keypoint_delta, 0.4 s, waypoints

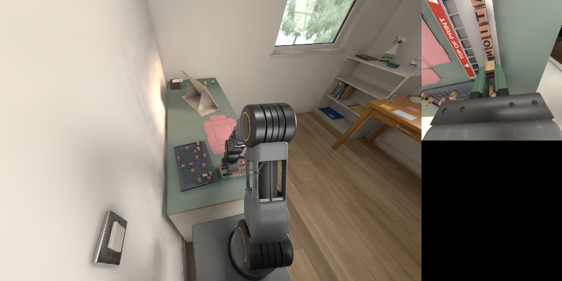R 104 676 433, 0 100 0, 21 0 -98, 14. Base. Head -11 46. Camera 746, 0 72 70, 100 0 0

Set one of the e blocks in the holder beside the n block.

R500510498501500494499500506 B500500500 E497496
